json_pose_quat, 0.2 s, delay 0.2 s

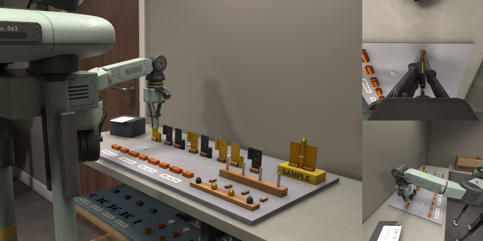R 787 285 87, 0 0 -100, 99 -10 0, 2. Base. Camera -294 -798 425, 74 64 -21, 66 -75 2
{"arm": {"position": [0.787, 0.285, 0.087], "rotation": [0.001, -0.743, -0.670, 0.000], "gripper": 0.002}, "base": [0.000, 0.000, 0.000]}

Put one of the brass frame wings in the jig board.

{"arm": {"position": [0.788, 0.286, 0.112], "rotation": [0.000, -0.743, -0.669, 0.000], "gripper": 0.000}}
